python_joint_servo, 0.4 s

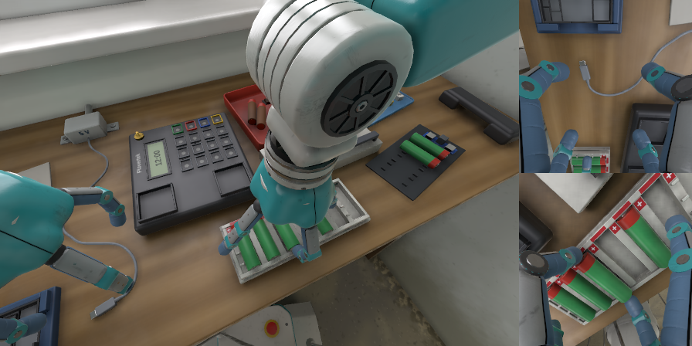R joints 67 24 -97 112 59 -74 -90, 271 -57 29, 0 1 -100, -95 -31 -1, 63, tips 0 -38 123, 75 0 122, 0 38 123, -84 0 119. L joints 43 44 -75 136 -129 96 159, 233 165 74, 0 1 -100, 46 89 1, 91, tips 0 52 123, 52 0 123, 0 -52 123, -52 0 123. Torso joints 507. Base. Head -7 53. Camera 149 -9 311, 59 -7 -80, -12 -99 0
right.servo_j([1.170, 0.425, -1.685, 1.961, 1.038, -1.288, -1.579])
right.gripper.move(0.063)
right.move_thumb(0.000, -0.038, 0.123)
right.move_index(0.075, 0.000, 0.122)
right.move_middle(0.000, 0.038, 0.123)
right.move_ring(-0.084, 0.000, 0.119)
left.servo_j([0.750, 0.760, -1.310, 2.371, -2.260, 1.672, 2.769])
left.gripper.move(0.091)
left.move_thumb(0.000, 0.052, 0.123)
left.move_index(0.052, 0.000, 0.123)
left.move_middle(0.000, -0.052, 0.123)
left.move_ring(-0.052, 0.000, 0.123)
torso.move(0.507)
base.move(0.000, 0.000, 0.000)
head.move(-0.119, 0.931)

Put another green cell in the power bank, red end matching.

right.servo_j([1.169, 0.425, -1.686, 1.961, 1.036, -1.288, -1.577])
right.gripper.move(0.069)
right.move_thumb(0.000, -0.041, 0.123)
right.move_index(0.087, 0.000, 0.116)
right.move_middle(0.000, 0.041, 0.123)
right.move_ring(-0.092, 0.000, 0.113)
left.move_thumb(0.000, 0.053, 0.123)
left.move_middle(0.000, -0.053, 0.123)
